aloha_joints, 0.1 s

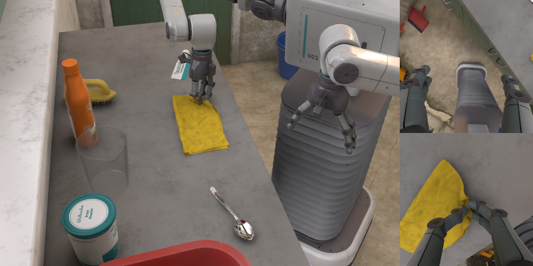R joints -16 100 28 129 -86 83 45, 395 -313 19, 5 0 -100, -100 2 -5, 0, tips 0 -4 146, 12 9 148, -12 13 147. L joints 113 37 -83 98 -79 102 -27, 500 99 142, 0 0 -100, 0 -100 0, 126, tips 0 75 146, 12 -74 147, -12 -74 147. Torso joints 189. Camera 1332 312 843, -63 -42 -65, -55 83 -1
[1.965, 0.646, -1.457, 1.710, -1.382, 1.776, -0.478, 1.00, 0.000, 0.075, 0.146, 0.012, -0.074, 0.147, -0.012, -0.074, 0.147, -0.285, 1.739, 0.495, 2.256, -1.493, 1.446, 0.779, 0.00, 0.000, -0.004, 0.146, 0.012, 0.009, 0.148, -0.012, 0.013, 0.147, 0.189]

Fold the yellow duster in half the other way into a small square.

[1.966, 0.646, -1.457, 1.709, -1.382, 1.776, -0.479, 1.00, 0.000, 0.075, 0.146, 0.012, -0.074, 0.147, -0.012, -0.074, 0.147, -0.281, 1.743, 0.498, 2.253, -1.484, 1.448, 0.760, 0.00, 0.000, -0.003, 0.146, 0.012, 0.006, 0.147, -0.012, 0.006, 0.146, 0.189]
